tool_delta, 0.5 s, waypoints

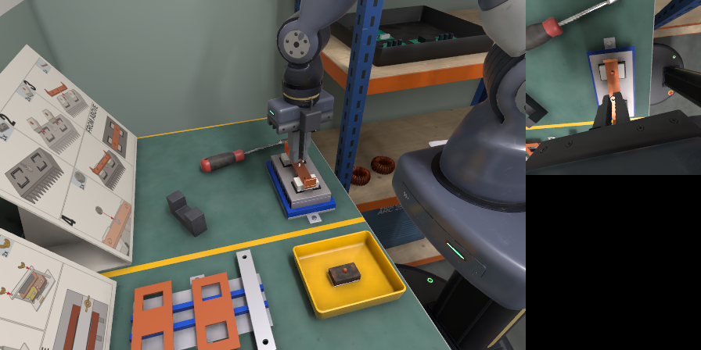R 57 383 523, 0 100 -1, 91 1 42, 9. Base. Camera 471, -2 64 77, 100 3 0

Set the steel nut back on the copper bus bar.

R499503504500500460491 B500500500
